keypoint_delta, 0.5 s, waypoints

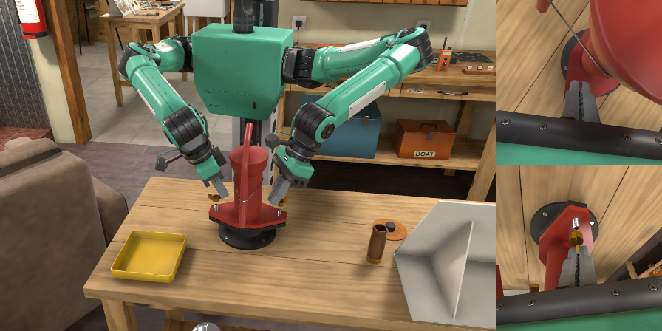R -55 565 829, 39 91 14, -32 -1 95, 3. L 71 565 802, -40 91 -14, -31 1 95, 3. Base. Camera 677, 1 51 86, 100 -1 0

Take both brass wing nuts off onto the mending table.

R458508512499501484509501477 L542509488501500516491500523 B500500500
